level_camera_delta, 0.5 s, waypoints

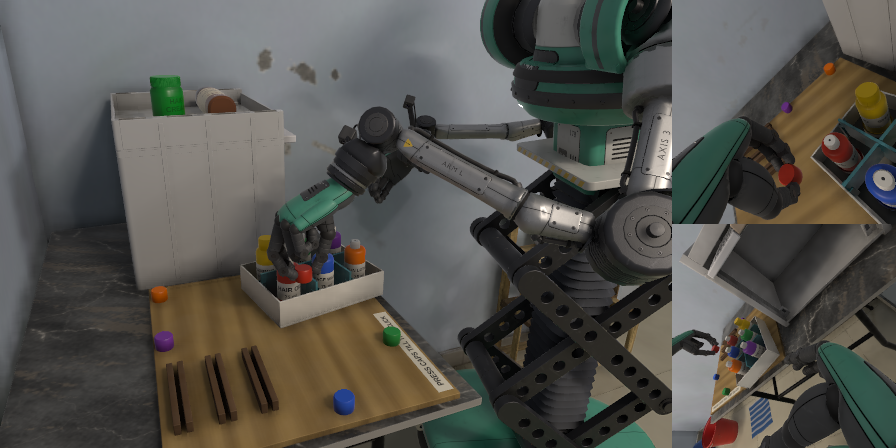R 141 312 1054, 12 20 -97, -93 37 -4, 96, tips 15 -12 123, 21 106 124, 4 106 125, -13 107 122, -28 104 102. L -44 327 661, -1 100 -1, 97 1 24, 19, tips 15 -29 124, 23 -64 125, 6 -64 125, -10 -42 57, -22 -42 52. Base. Camera 1146, 0 37 93, 100 -1 0

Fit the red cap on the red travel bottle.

R500500500501499501500t500500500 L472473558501500499485t500491498i499504499m500506498r500499499l500500499 B500500500
